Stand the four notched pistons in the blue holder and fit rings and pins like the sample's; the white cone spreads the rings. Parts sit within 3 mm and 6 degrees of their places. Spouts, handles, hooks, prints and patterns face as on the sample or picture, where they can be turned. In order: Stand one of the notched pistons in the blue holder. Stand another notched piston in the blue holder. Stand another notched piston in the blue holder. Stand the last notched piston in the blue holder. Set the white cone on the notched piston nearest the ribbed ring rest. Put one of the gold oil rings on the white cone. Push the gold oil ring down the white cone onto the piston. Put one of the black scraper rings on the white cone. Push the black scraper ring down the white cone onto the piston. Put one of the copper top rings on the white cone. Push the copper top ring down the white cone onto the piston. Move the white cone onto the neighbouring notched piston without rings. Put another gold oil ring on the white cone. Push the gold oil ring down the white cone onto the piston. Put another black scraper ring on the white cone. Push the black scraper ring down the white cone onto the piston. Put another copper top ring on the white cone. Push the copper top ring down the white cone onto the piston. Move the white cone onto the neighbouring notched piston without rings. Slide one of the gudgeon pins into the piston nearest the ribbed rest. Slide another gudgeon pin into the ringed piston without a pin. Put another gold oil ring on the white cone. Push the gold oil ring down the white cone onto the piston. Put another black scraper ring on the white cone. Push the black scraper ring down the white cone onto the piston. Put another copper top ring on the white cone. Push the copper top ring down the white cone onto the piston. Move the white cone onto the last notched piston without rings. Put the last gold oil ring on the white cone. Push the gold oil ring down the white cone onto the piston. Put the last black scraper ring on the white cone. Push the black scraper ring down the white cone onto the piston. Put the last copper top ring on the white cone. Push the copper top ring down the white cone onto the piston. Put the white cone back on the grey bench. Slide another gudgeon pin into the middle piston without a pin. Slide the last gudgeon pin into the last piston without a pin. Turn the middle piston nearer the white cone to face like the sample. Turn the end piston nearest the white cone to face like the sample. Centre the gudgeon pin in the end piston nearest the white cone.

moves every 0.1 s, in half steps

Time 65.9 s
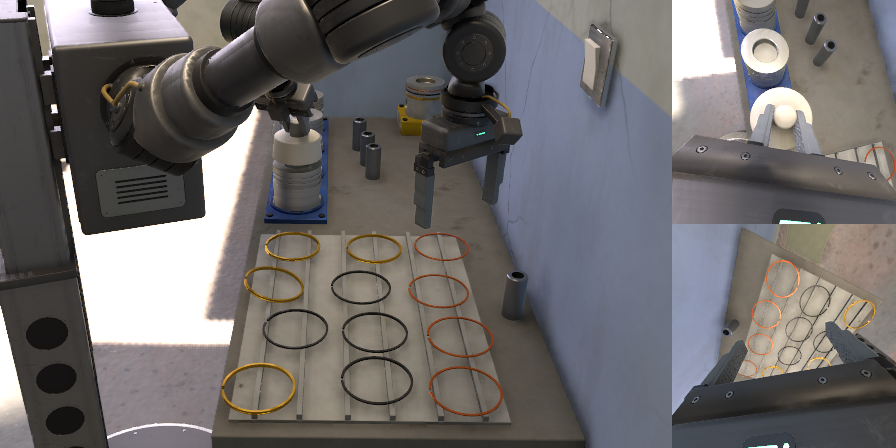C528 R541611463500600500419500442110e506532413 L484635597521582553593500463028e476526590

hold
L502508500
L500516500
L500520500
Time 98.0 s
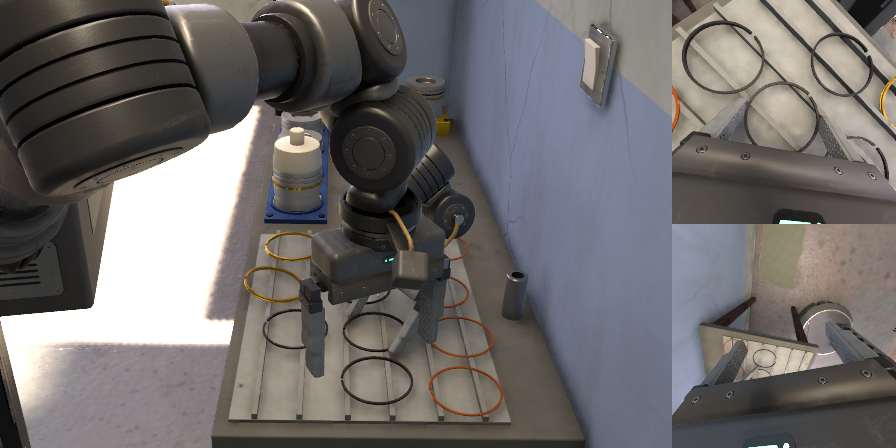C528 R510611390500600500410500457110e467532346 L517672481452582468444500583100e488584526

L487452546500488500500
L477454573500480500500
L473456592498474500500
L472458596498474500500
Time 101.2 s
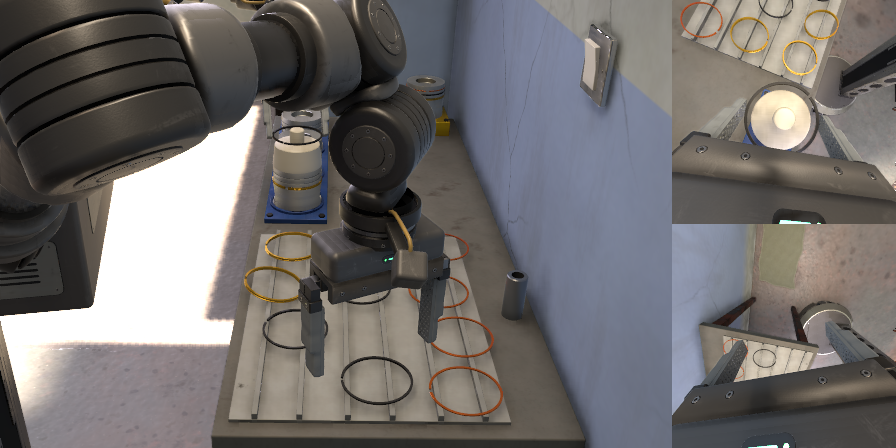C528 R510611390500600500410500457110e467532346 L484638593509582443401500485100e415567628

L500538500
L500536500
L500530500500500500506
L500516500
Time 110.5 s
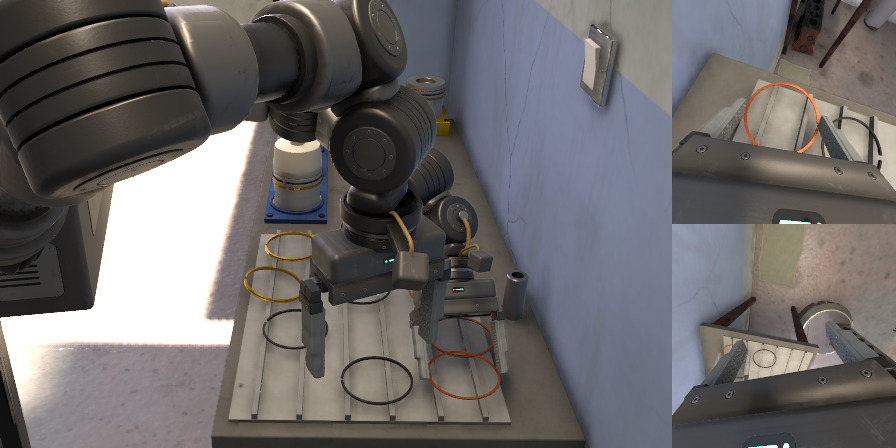C528 R510611390500600500410500457110e467532346 L546667452509571430401500488100e488597535

L459464595
L457466602
L457470602500500500500
L456470600
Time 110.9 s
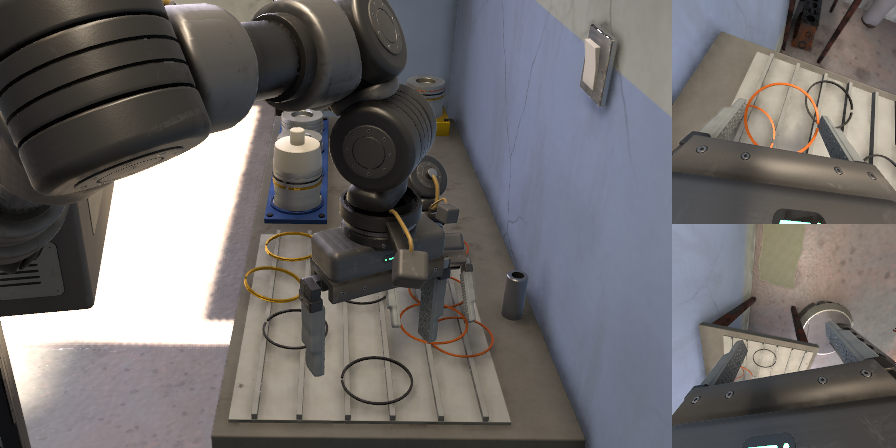C528 R510611390500600500410500457110e467532346 L537660473509571430401501487100e485590562

L456470600500500502500
L457470602
L455470602
L455470602
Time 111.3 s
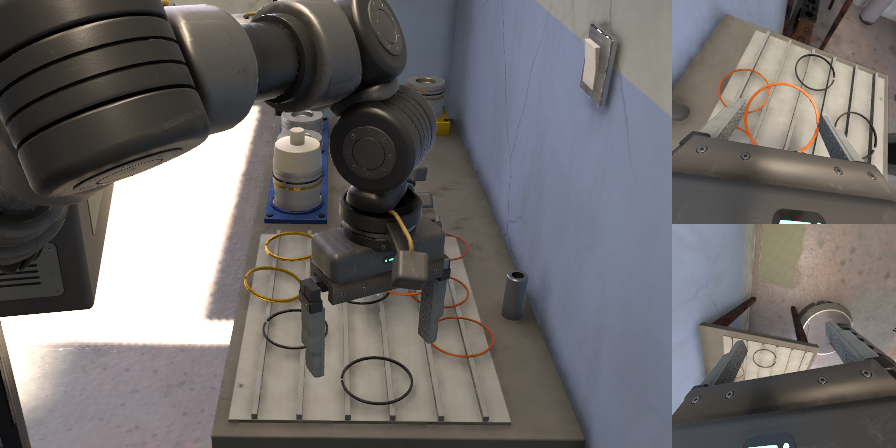C528 R510611390500600500410500457110e467532346 L528654494510571430401500487100e476584584

L456470600
L457470602
L457472602500498502500e435472576
L457470602e430470575
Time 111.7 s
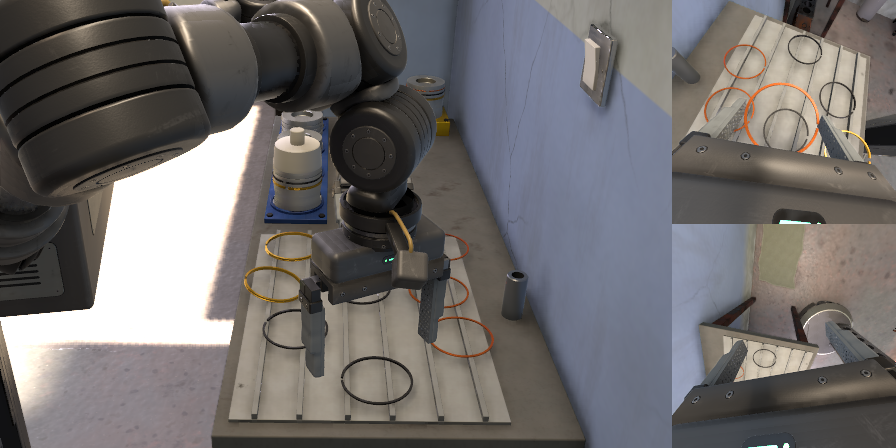C528 R510611390500600500410500457110e467533346 L518647515510571430401500486100e463579602

L457470602e427474569
L457470602e427478559
L458472599e425480557
L458468599e423482552
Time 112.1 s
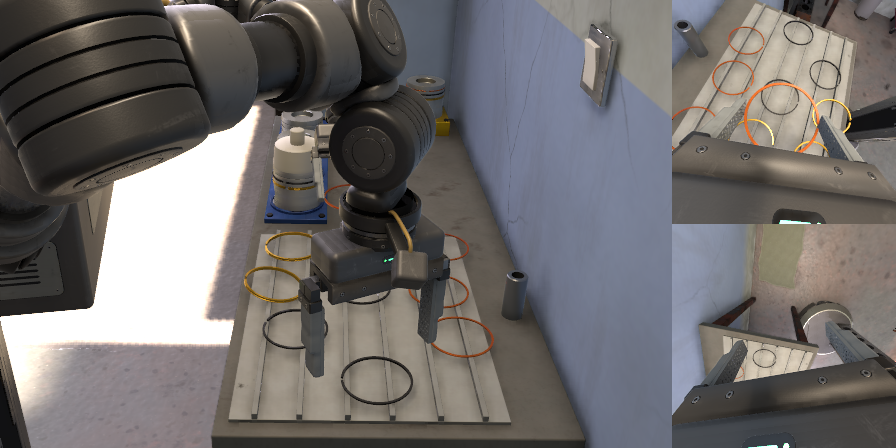C528 R510611390500600500410500457110e467532346 L509641536510571430401500486100e447574615

L456470600500500500500e422484546
L456470600e425486539
L457470602e427484532
L459470601e432484527
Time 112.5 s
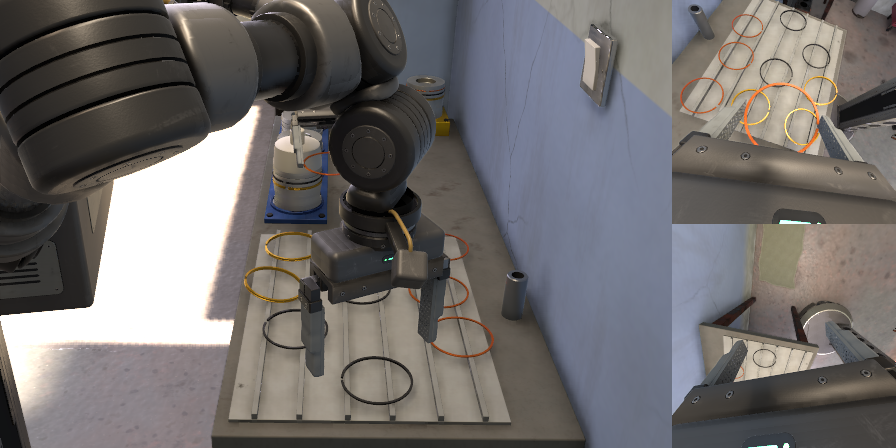C528 R510611390500600500410500457110e467532346 L499634558511571430401501486100e430571624

L458470599e437486522
L459470601
L459470601500498502500
L460476599
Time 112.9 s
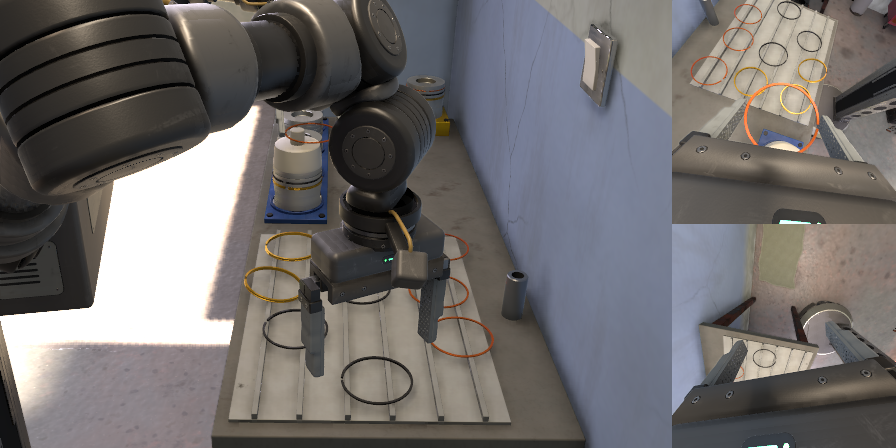C528 R510611390500600500410500457110e467532346 L490628578511571430401500485100e417569628

L462504590
L471532572
L483546545
L494542518
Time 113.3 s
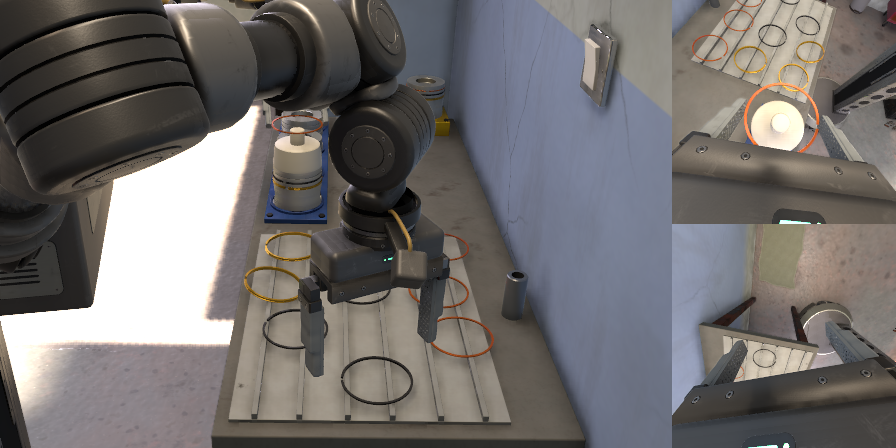C528 R510611390500600500410500457110e467532346 L483632593511570430401500485100e413570629

L499526504
hold
hold
hold
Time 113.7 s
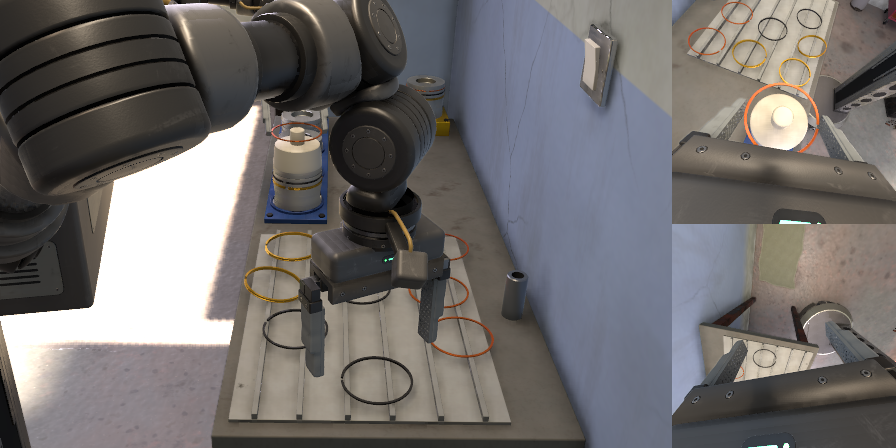C528 R510611390500600500410500457110e467532346 L483635594511571430401500485100e413571629

L502512500
L502526498
L502536498
L502536500
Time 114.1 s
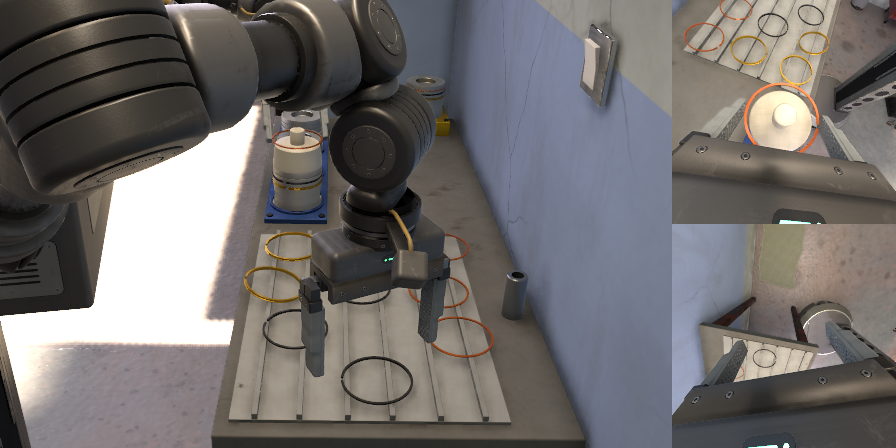C528 R510611390500600500410500457110e467532346 L484640594511571430401500485100e414573629

L500536500
L500530500500500500506
L500518500
hold
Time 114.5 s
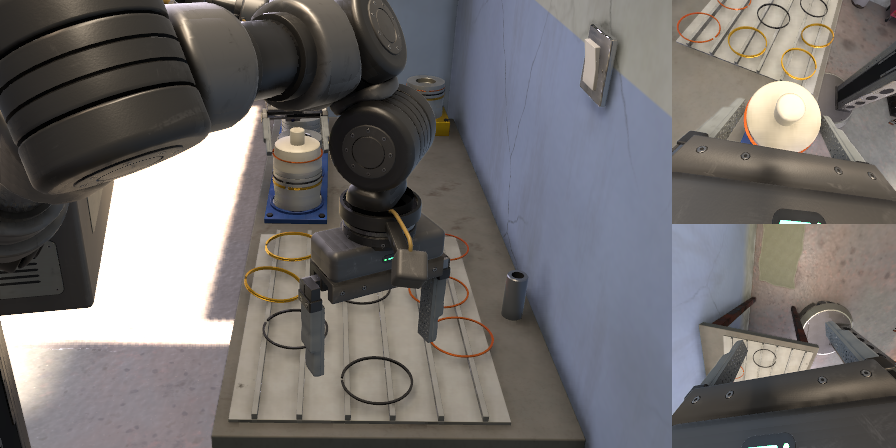C528 R510611390500600500410500457110e467532346 L484646594510571430401500485106e415575629

hold
L500498500500498500500
L502498500502490502500
L502496500507480503500
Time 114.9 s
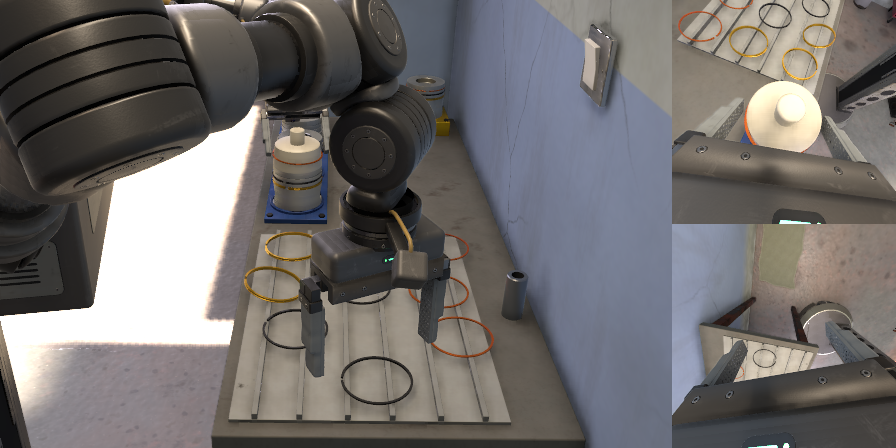C528 R510611390500600500410500457110e467532346 L484646594511571430401499484106e414575629

L502494500509472504500
L502494500509468504500
L504494499509468504500
L504496499510468506500
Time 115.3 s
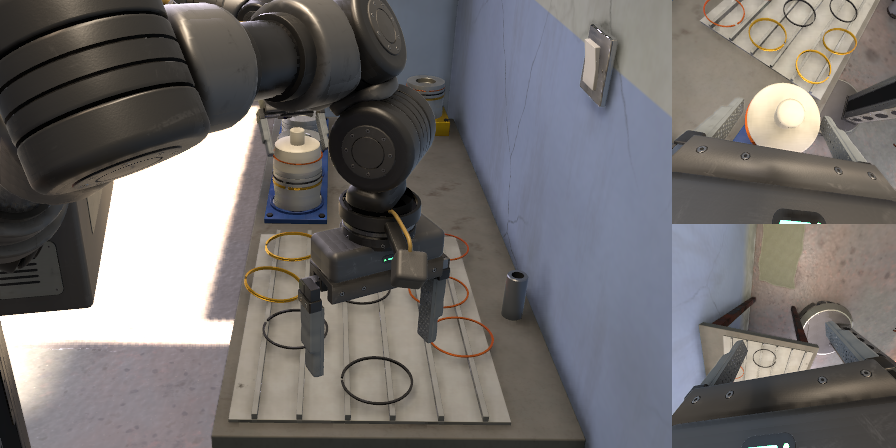C528 R510611390500600500410500457110e467532346 L484645594524576440408498461106e405577631

L504496499510468506500
L502496500510468506500
L502494500509468504500
L500494500509468504500
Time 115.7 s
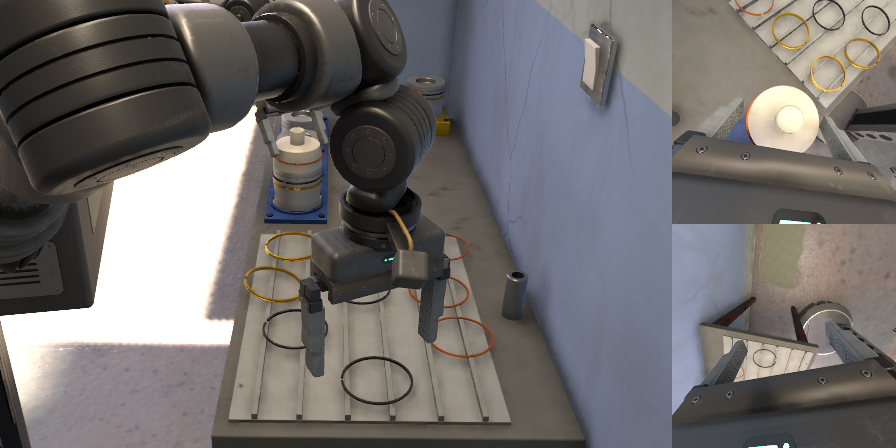C528 R510611390500600500410500457110e467532346 L485644593533581452420498440106e400578631

L502494500510468506500
L502496500510470506500
L502496500509474504500e500488498
L500496500507478505500
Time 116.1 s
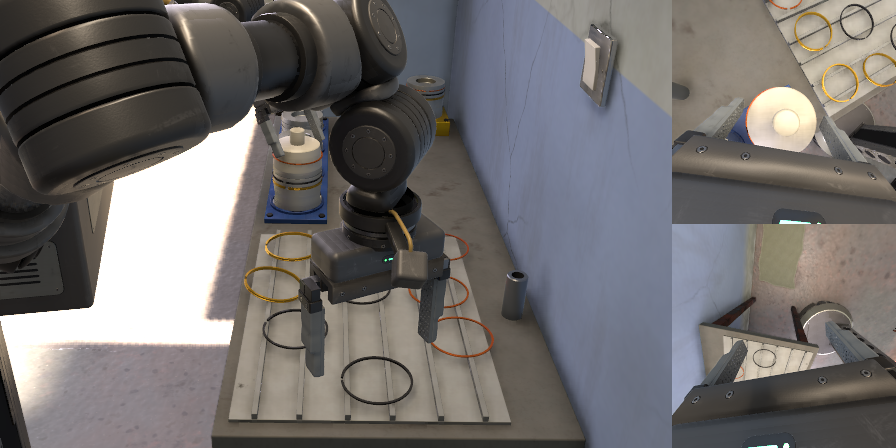C528 R510611390500600500410500457110e467532346 L485643594539585466435499424106e398577631

hold
hold
L500502500500500500500
L500500500500500500489
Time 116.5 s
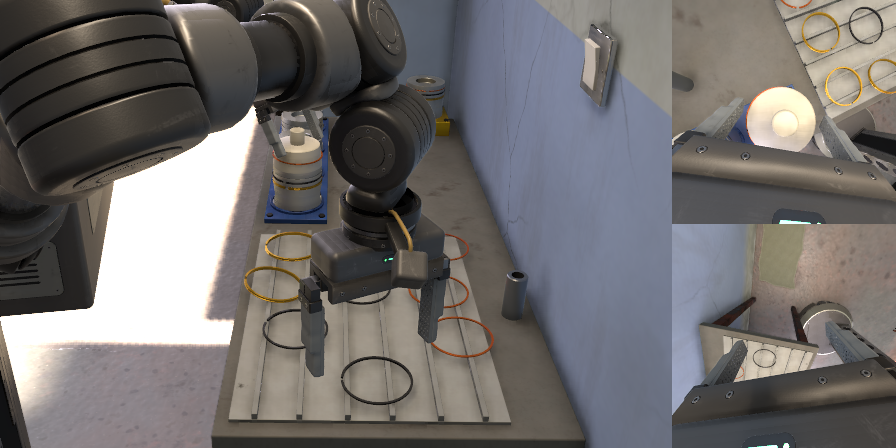C528 R510611390500600500410500457110e467532346 L486643594540587470440500420106e399577631

hold
hold
hold
L500508500
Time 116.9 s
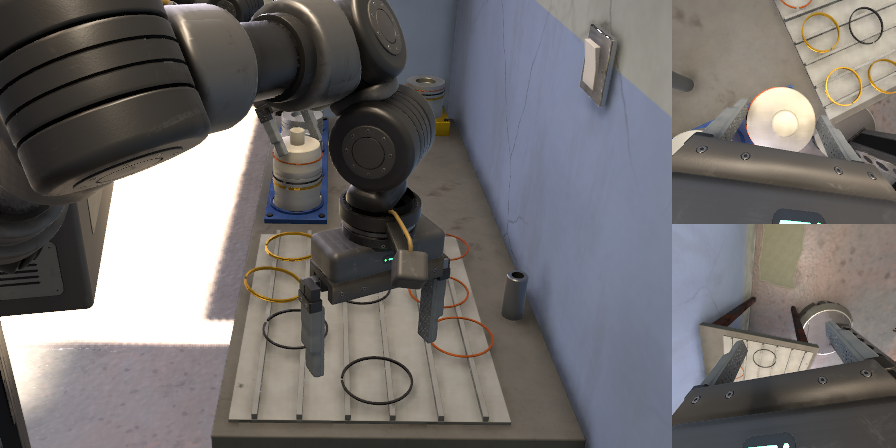C528 R510611390500600500410500457110e467532346 L485643593540587470440500420095e399576631

L500522500
L500532500500500500503
L498536500
L498538500
